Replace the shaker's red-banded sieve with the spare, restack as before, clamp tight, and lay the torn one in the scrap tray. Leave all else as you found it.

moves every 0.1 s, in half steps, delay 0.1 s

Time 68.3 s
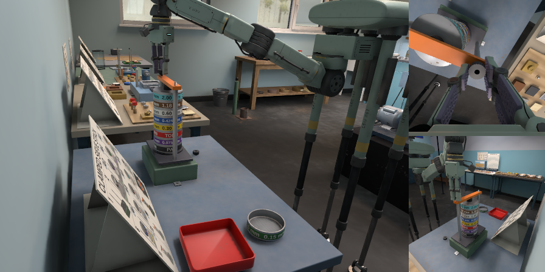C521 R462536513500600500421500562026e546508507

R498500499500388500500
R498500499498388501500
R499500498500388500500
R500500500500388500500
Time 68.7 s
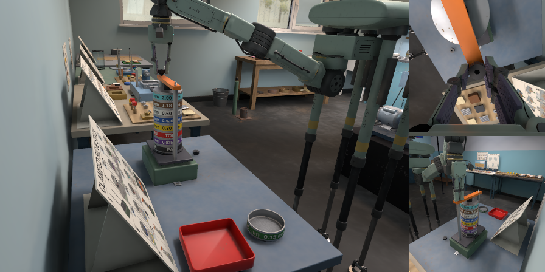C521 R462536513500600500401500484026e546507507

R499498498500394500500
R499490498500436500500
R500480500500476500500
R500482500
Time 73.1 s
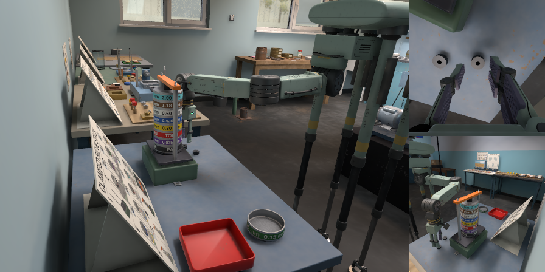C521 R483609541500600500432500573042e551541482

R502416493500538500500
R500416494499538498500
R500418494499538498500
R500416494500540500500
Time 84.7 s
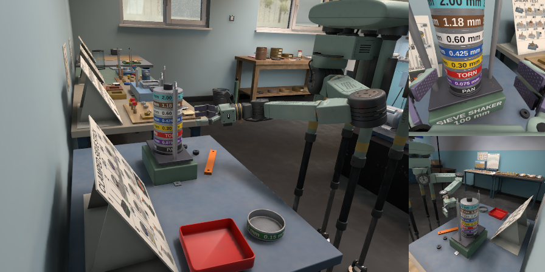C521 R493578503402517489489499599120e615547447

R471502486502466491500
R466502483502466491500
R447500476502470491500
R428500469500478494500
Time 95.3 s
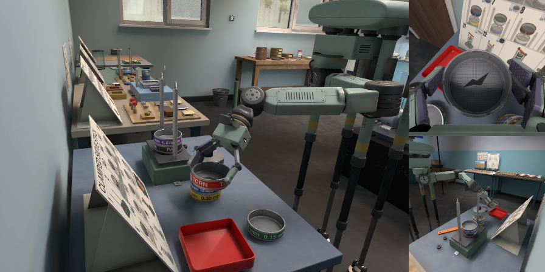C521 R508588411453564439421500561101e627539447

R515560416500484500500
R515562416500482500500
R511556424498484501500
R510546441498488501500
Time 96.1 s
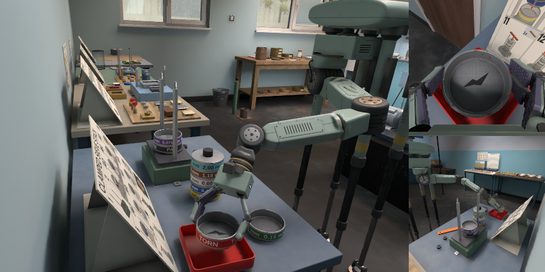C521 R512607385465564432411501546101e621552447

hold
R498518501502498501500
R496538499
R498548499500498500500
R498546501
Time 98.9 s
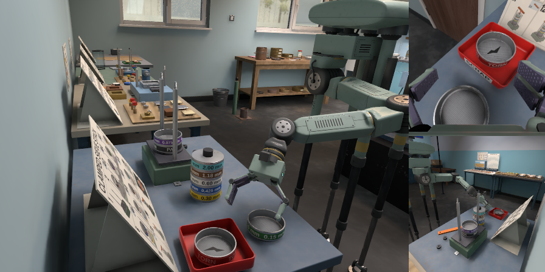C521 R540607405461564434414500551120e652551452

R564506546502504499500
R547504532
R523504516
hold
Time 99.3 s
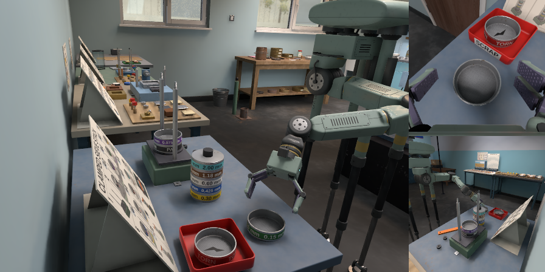C521 R550608412460564435415500552120e662551456

R500502500
hold
hold
R494508493
R488516487
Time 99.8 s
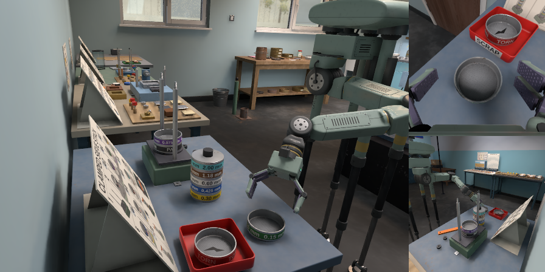C521 R550608412460564435415500552120e663551456

R485528484
R487536485
R493540492
R497538497
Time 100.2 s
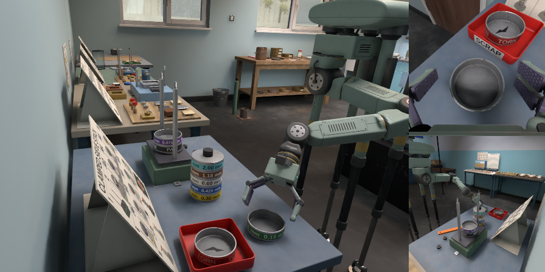C521 R547613409460564435415500552120e660554455

R500532500
R500524500500502500477
R502516499
R502508499500500500500
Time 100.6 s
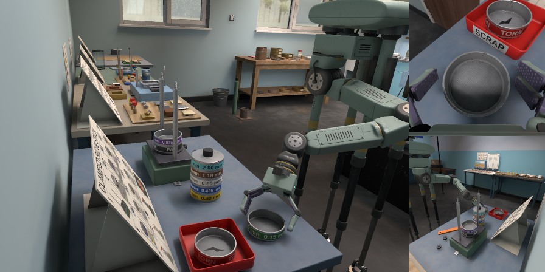C521 R547620409460564435415500553119e659558455

hold
hold
hold
R500484500
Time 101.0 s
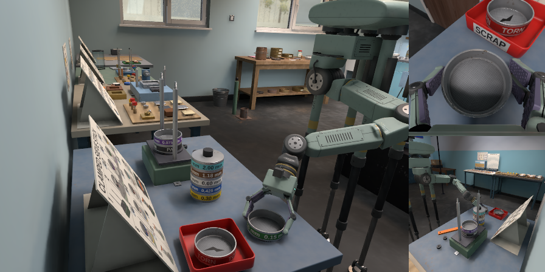C521 R547621408460564435415500553100e659559455

R499466502500500500496
R496440514500502500500
R490420530500506500500
R483418555500510500500
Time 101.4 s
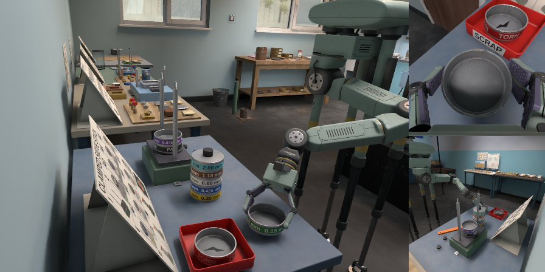C521 R547614410459564435415500553100e660554455

R474426574500514500500
R470436582500516500500
R470436584500516500500
R471436586500516500500
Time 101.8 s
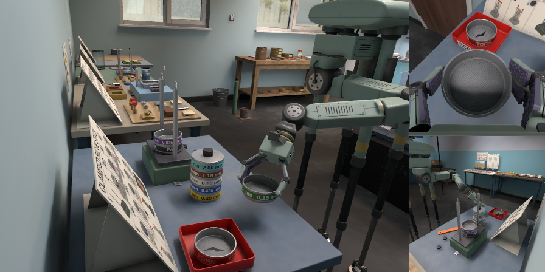C521 R542598424453564439421500561100e660544454

R470436588500518500500
R468438589500518500500
R463444588500518500500
R451462587500516500500
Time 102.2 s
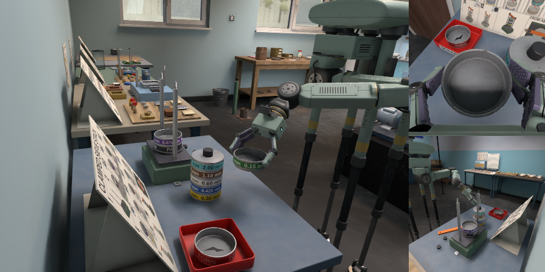C521 R535583445445564446430500571100e654533453

R438480587500516500500
R429492585500518500500
R425496585500518500500
R426498582500516500500
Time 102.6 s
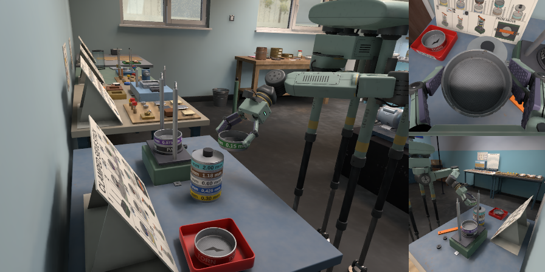C521 R524579461440564453438500579100e641531449

R428498582501516502500
R427498584501518502500
R427500584500518500500
R425500585500518500500
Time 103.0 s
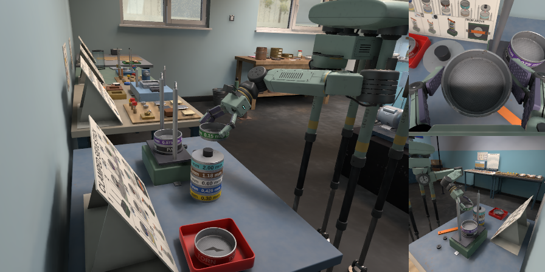C521 R506579481434564461449500586100e613531448

R424498581500516500500
R419500564500514500500
R409502544501514502500
R404506507
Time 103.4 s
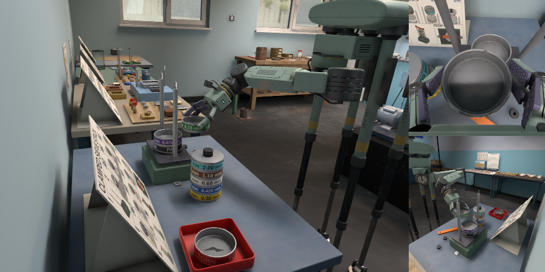C521 R489579497431565468459501591100e593532452

R406508480
R423506471
R447504474
R475502485e491498505
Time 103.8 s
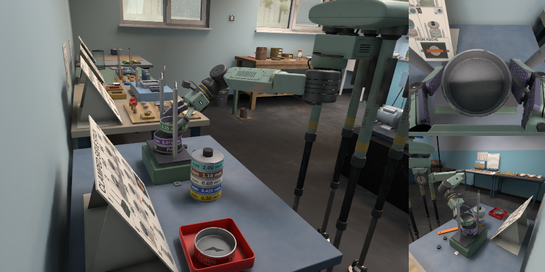C521 R472581494430564470461500592100e585535455

hold
hold
hold
hold
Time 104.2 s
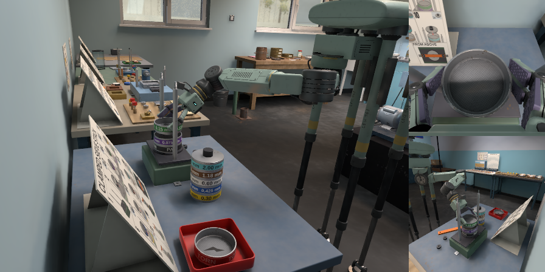C521 R469581493429564470461500592100e584534456

hold
R500510500
R500522500
R500526500
R500522500
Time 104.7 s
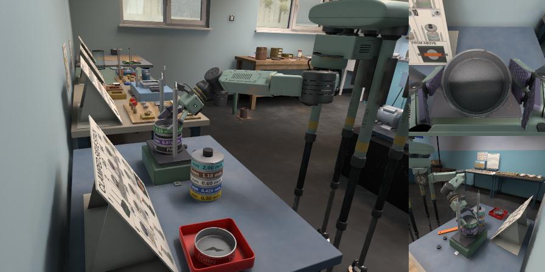C521 R469584493429564470461500592100e584536456

hold
R500504500
hold
hold
R500502500499502498520
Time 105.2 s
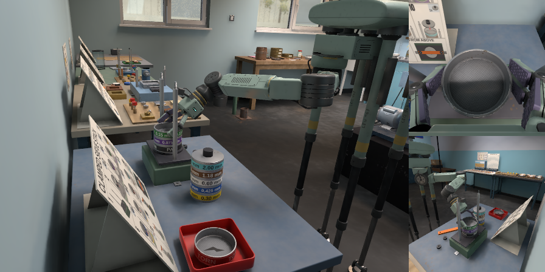C521 R469586493429564470461500592100e584537456

hold
R500500500500500500500
hold
hold
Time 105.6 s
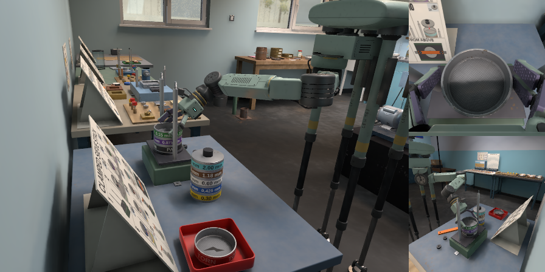C521 R469587493429564471462500592119e584537456

hold
R512498505
R533492513
R560490520
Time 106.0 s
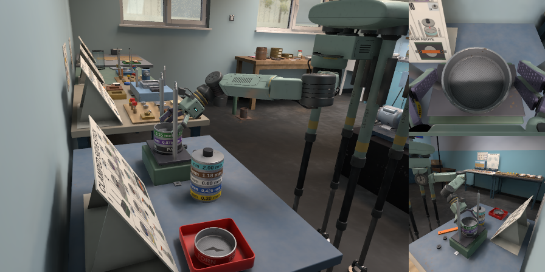C521 R472586494429564471462500592120e585537455

R585492519499500502500
R595508503496500507500
R591528477495500512500
R588546458494500516500
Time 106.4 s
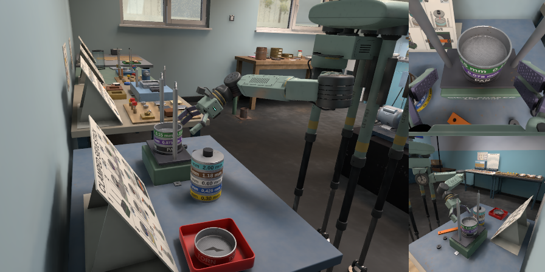C521 R491587494426559469462500593120e600539450

R585550450492500517500
R583550450492500517500
R583550449493498519500
R573550443493498519500
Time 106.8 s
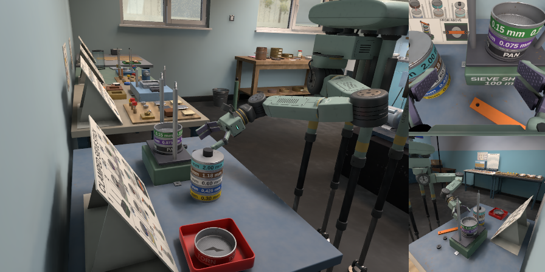C521 R509598483418547466462500592120e626550447

R560550428491500519500
R547550418491500517500
R539552413492500517500
R530544426494500514500
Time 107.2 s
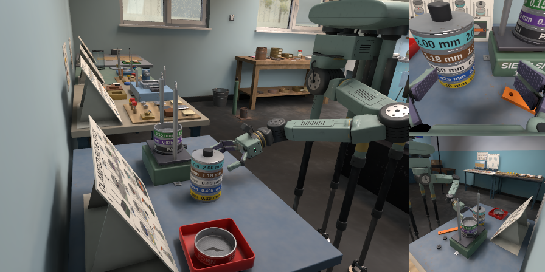C521 R519608467413534464462500592120e651561453

R524534439495500512500
R515518464496500507500
R508508483
hold
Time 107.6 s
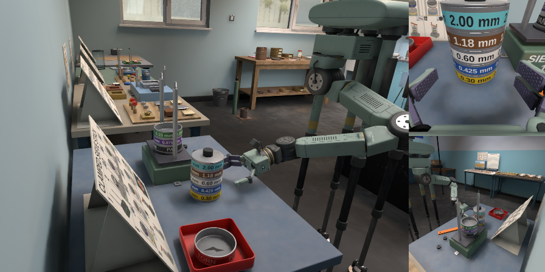C521 R523613458411527463462500592120e660567458

hold
R484506494
R469512486501500502500
R452520479499500504500
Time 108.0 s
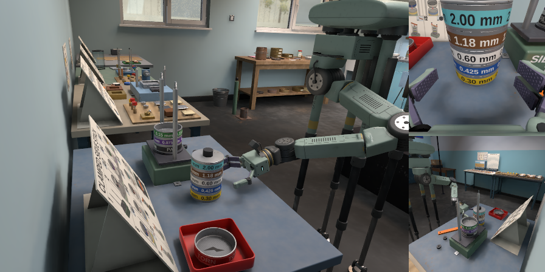C521 R520615457411527463462500592120e657569457

R443522475
R446520478499500502500
R455516482499500502500
R467510487
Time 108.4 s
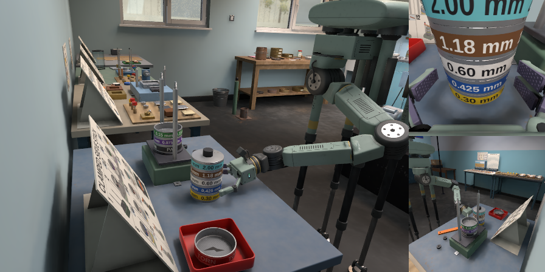C521 R509619453410525463462500592120e649574455

R474506489500500500478
R483502492
hold
hold
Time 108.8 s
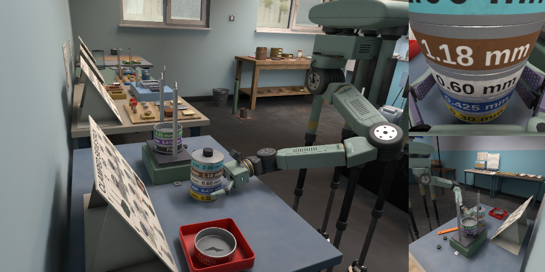C521 R505620451410524463462500592110e643575454

hold
hold
R500502500500500500494
hold
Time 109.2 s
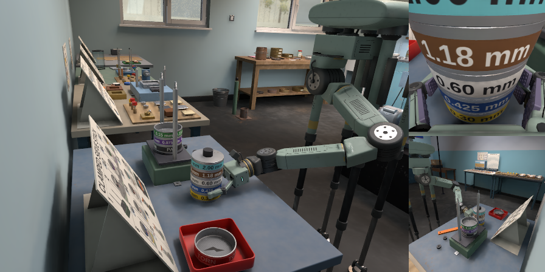C521 R505620451410524463462500592101e643575454

hold
R500482500
R502458499
R502424501
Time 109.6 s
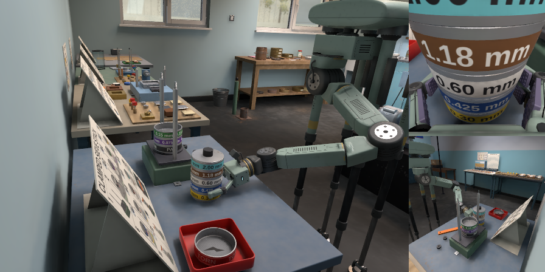C521 R505618451411525463462500592101e643575454

R507404504
R507394504
R507390504e509418489
R506392513e506416492
